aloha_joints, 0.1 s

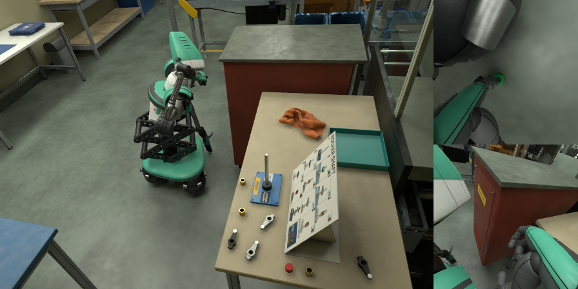R joints 110 108 -14 128 149 -93 30, 288 -234 995, -14 31 -94, 91 42 0, 29, tips 16 17 107, 16 78 108, 6 43 74, -10 40 66, -22 39 60. L joints 33 22 -82 37 -48 -18 -5, 310 278 86, 67 43 -60, 30 59 75, 96, tips 15 36 106, 21 -130 107, 4 -130 108, -13 -131 104, -31 -125 83. Torso joints 18. Base. Camera 314 -1854 1922, 1 75 -66, 99 -12 -12
[0.582, 0.379, -1.428, 0.646, -0.840, -0.320, -0.081, 1.00, 0.015, 0.036, 0.106, 0.021, -0.130, 0.107, 0.004, -0.130, 0.108, -0.013, -0.131, 0.104, -0.031, -0.125, 0.083, 1.927, 1.888, -0.250, 2.241, 2.599, -1.620, 0.520, 0.30, 0.016, 0.017, 0.107, 0.016, 0.078, 0.108, 0.006, 0.043, 0.074, -0.010, 0.040, 0.066, -0.022, 0.039, 0.060, 0.018, 0.000, 0.000, 0.000]

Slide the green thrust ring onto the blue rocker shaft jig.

[0.620, 0.426, -1.532, 0.710, -0.517, -0.343, -0.394, 1.00, 0.015, 0.036, 0.106, 0.021, -0.130, 0.107, 0.004, -0.130, 0.108, -0.013, -0.131, 0.104, -0.030, -0.126, 0.083, 1.926, 1.888, -0.250, 2.242, 2.599, -1.620, 0.520, 0.30, 0.016, 0.017, 0.107, 0.016, 0.078, 0.107, 0.006, 0.044, 0.075, -0.010, 0.040, 0.066, -0.021, 0.039, 0.059, 0.018, 0.000, 0.000, 0.000]
